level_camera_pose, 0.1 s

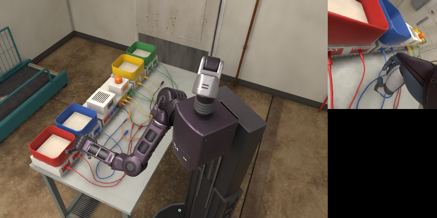R -325 1178 857, 13 99 -10, -13 11 99, 13, tips 14 22 90, 14 57 92, 6 37 62, -8 34 55, -18 33 49. Base. Camera 1262, 3 70 71, 100 -4 0
R419794464513599490487511599013t500500500i500500500m500500500r500500500l500500500 B500500500

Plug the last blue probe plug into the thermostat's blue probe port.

R421794466519598494481510598013
